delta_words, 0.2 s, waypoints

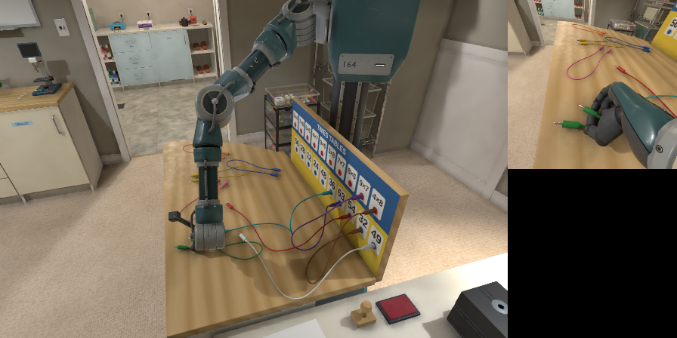R -204 693 645, -46 88 12, 26 0 97, 2, tips 18 33 106, 18 58 108, 6 43 74, -10 40 66, -22 39 60. Base. Camera 689, -2 55 84, 100 4 0

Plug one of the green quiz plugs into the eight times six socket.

R down 3 away 1 tipaway 0 close 2t500509496i501492496m500500497r500500497l501500497
